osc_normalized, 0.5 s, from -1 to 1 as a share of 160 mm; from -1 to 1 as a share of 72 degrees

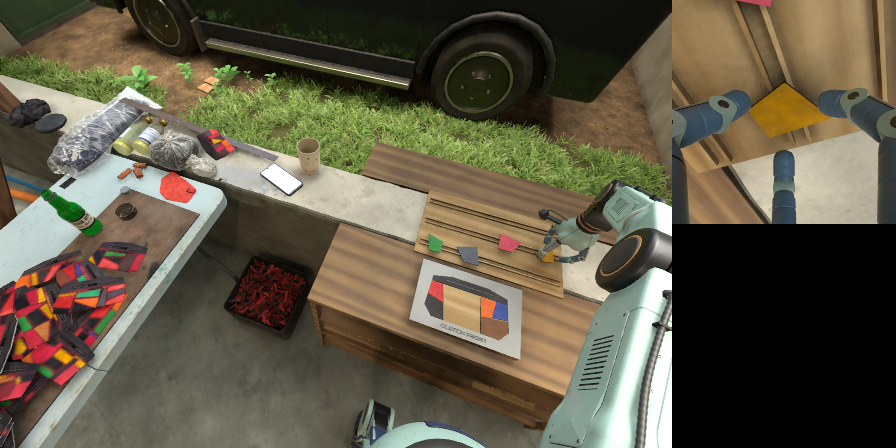R 654 -179 42, 1 -1 -100, 71 -71 1, 56, tips 0 -36 147, 31 18 147, -31 18 146. Base. Camera 33 239 808, 49 22 -84, 42 -91 0

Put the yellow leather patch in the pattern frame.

[0.003, 0.008, -0.057, 0.000, 0.000, 0.000, 0.42, 0.000, 0.027, -0.007, -0.035, -0.022, -0.008, 0.027, -0.013, -0.007, 0.000, 0.000, 0.000]
